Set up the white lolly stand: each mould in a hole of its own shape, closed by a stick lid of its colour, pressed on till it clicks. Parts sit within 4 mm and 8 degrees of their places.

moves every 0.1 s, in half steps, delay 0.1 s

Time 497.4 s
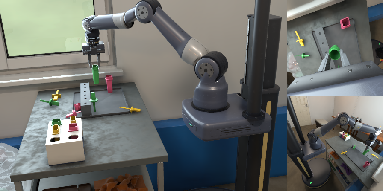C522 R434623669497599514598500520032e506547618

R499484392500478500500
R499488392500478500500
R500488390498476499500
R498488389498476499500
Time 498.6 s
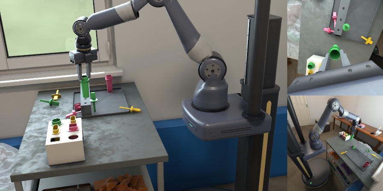C522 R432615601491599511577500564032e516528585

R499490393500478500500
R499490392500476500500
R500490394498476499500
R501490392498478499500
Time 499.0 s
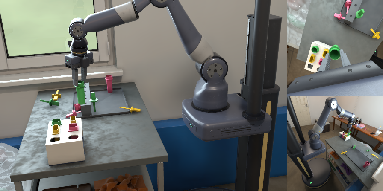C522 R431613577490599510565499576032e517527576

R499490392499478502500
R499492392499478502500
R499494392498478499500
R500502396498478499500
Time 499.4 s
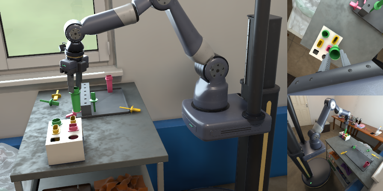C522 R431611553488599508550500587032e516529567

R500512400500478500500
R500524422500484500500
R501538455497490501500
R501542481497494501500
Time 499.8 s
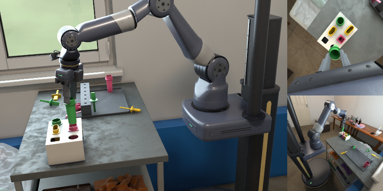C522 R430614528488599506535499594032e513534557

R502534494
R502524501
R501512503
hold
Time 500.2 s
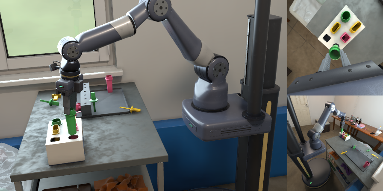C522 R430622525487599504532500595032e511537555

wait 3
R503498503
R502498505
R502498505
hold
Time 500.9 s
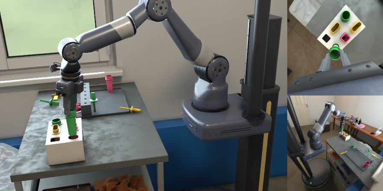C522 R430622526487599504532500595032e511537555

hold
R502512501
R504528502
R503534503503500499500
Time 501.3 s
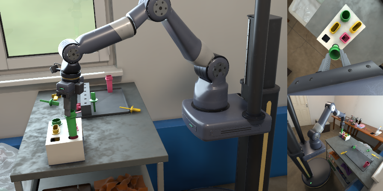C522 R430625526487599505532500595032e510537555

R501534503
R502542501500500500500
R503554503
R501558503
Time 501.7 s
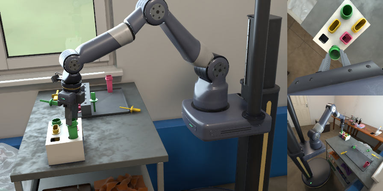C522 R430634526488599505532499595032e508540554

R501556503
R503542503
R503528503
R503514503
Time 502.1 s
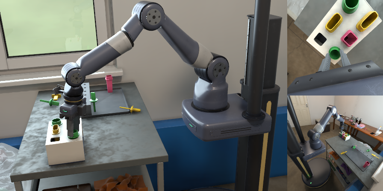C522 R430645526487599505532500595032e504544553

hold
hold
R501498503500500500500
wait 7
R501498503500500500516
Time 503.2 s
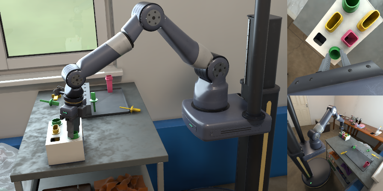C522 R430645526487599505532499595032e504544552

hold
hold
hold
R504492502
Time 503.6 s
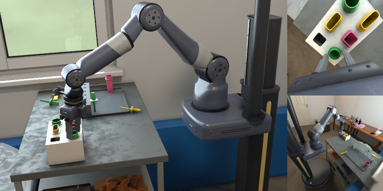C522 R430645526487599505532499595048e504544552

R505472504
R506454511500502500500
R507452531500506500500
R508464553500510500500
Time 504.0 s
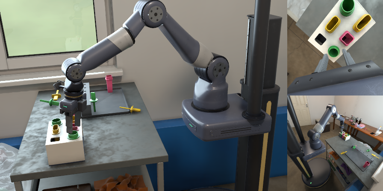C522 R431639528487599505533499594048e506542554

R510478580500514500500
R509490599500516500500
R510494606500516500500
R510496606500518500500
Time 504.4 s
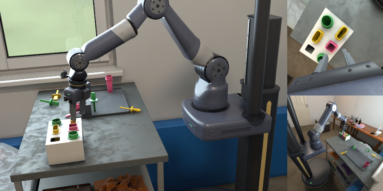C522 R433635546488599507543499590048e509536562

R510496606500518500500
R510496606500518500500
R512494607500518500500
R510496606502518501500
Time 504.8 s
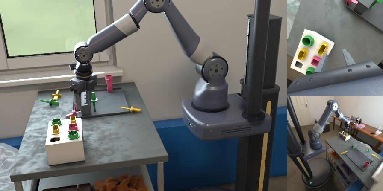C522 R435635569489599508555500583048e512532572

R510496606502520501500
R512496607500520500500
R511494609500518500500
R510496606500518500500
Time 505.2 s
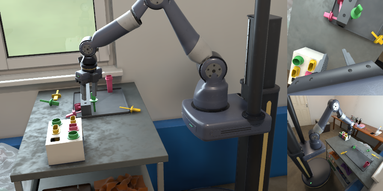C522 R437634589490599509565500576048e513530582

R509496603502518501500
R510496606502518501500
R510496606500518500500
R511496604500518500500
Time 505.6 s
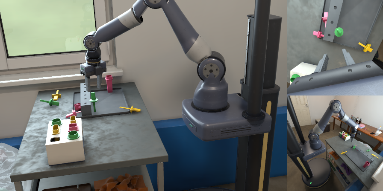C522 R439633615491599510576500565048e514530592

R512496607502518501500
R512496607503518499500
R510496606501520498500
R509498605500520500500
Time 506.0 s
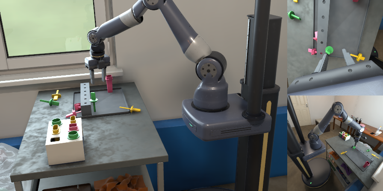C522 R442632639493599512585500553048e513533602

R509496603502518501500
R512496607502518501500
R511496604502518501500
R512496607500518500500
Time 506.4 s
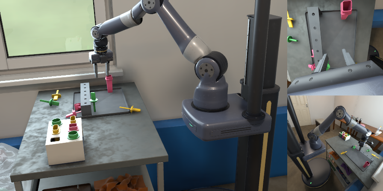C522 R444632662495599513591500541048e512538613

R511498604500518500500
R509498603502518501500
R510496602502518501500
R511500595502516501500
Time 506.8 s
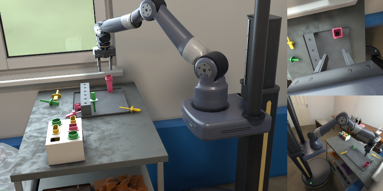C522 R446631685497599513596500528048e511547625

R510514576500512500500
R506524548500508500500
R503526523
R502522505502502501500
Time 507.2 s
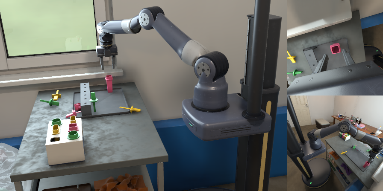C522 R447635700498599513598500520048e509558635

R501514498
R501504498
R501500498
hold
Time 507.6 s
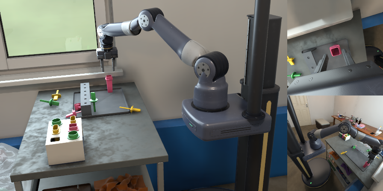C522 R447638700498599513598500519048e508560636

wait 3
R502498496
R502498494
hold
R501498498
hold
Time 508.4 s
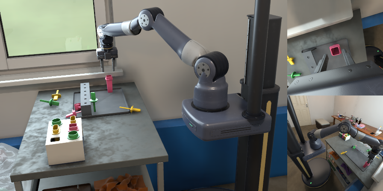C522 R447638700498599514598500519048e508559636

hold
R501512498
R502532496
R503540497
R503534499
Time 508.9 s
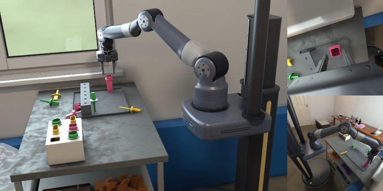C522 R447643699498599513598500519048e508561636

R503524499
hold
hold
R501498498500500500473
hold
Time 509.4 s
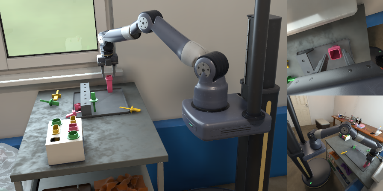C522 R447647699498599514598500519048e507563637

hold
hold
hold
hold
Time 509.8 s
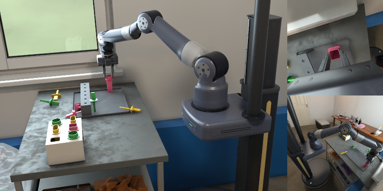C522 R447647699498599513598500519031e507563637

hold
R503480499
R501452498
R498426488502496501500
R497412471500492500500
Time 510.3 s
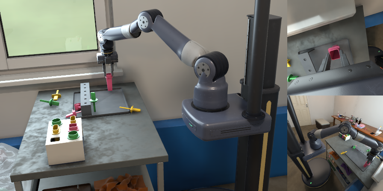C522 R447642699498599514598500519030e508561636

R493412448500488500500
R489426428500482500500
R483446411500478500500
R483464400498474499500
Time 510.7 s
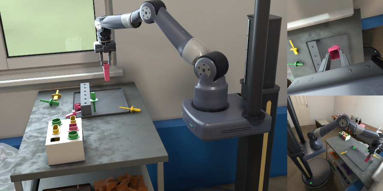C522 R446627691496599514596500526030e511549628

R483478395498474499500
R483486395500474500500
R481488393500472500500
R481490393500472500500
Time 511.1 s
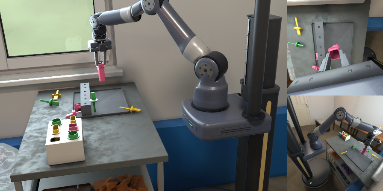C522 R442620670494599513590500544030e513538616

R481490395500474500500
R481490393498474499500
R483490394497474501500
R483490394499472502500
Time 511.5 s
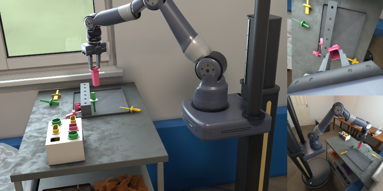C522 R437618647492599512579499562030e514533605

R483492395500472500500
R481492395498474499500
R481492393498474499500
R481490393500472500500
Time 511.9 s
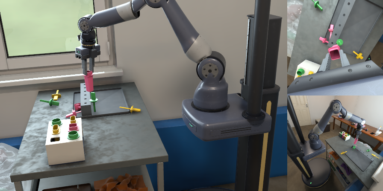C522 R433616623489599510564499577030e515530595

R481490393500472500500
R483490395498474499500
R483492394497474501500
R483492395499474502500
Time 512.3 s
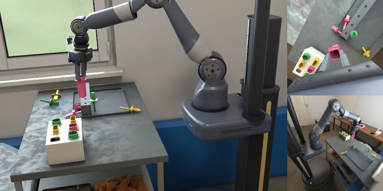C522 R428614600488599507547499588030e514529586

R483490395500472500500
R483490395500472500500
R483492395498474499500
R483492395498474499500
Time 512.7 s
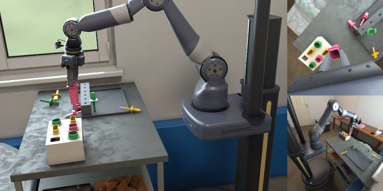C522 R424613577487599505528499596030e512531577

R482492397499474502500
R483490394499472502500
R484492396500472500500
R483496395500472500500
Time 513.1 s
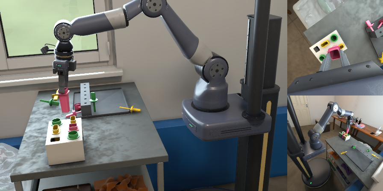C522 R419611550486599501505499600030e508536568

R483506400497474501500
R485516405497476501500
R490528431500482500500
R495540459500490500500
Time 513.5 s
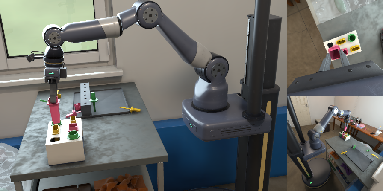C522 R415612528487599498485500599030e502544557

R498540484
R501534498
R501522503
R501510503
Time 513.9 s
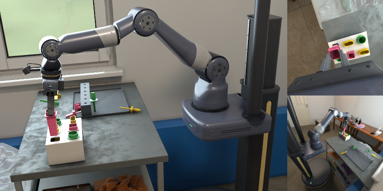C522 R414620522487599498481500598030e499549554

hold
hold
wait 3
R502498505
hold
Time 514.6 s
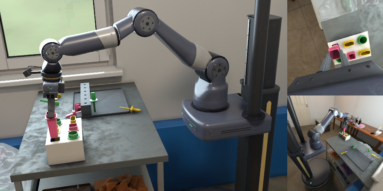C522 R414622522487599498481500598030e499549554

hold
hold
R503512503498498499500
R502528505
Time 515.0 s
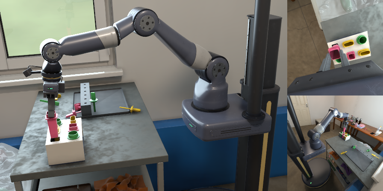C522 R414623523487599497481500598030e499549554

R502534505
R503534503
R501542503499500502500
R501552503
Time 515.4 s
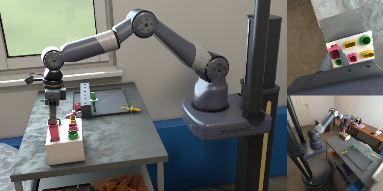C522 R414629523487599497480501598030e498551554

R501558503
R503558503
R503544503
R502530505
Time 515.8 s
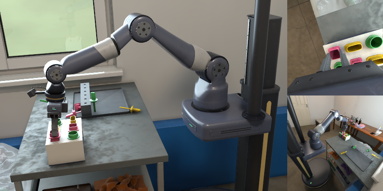C522 R414643523487599496480501598030e496554553

R500512504
R502506505
hold
hold
R501498503500500500500
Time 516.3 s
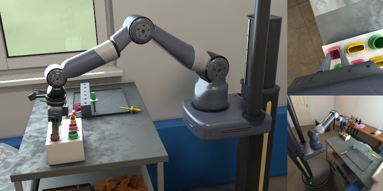C522 R414645523487599496480501598030e495556553

hold
hold
hold
R501498503
hold
hold
hold
R501498503500500500512
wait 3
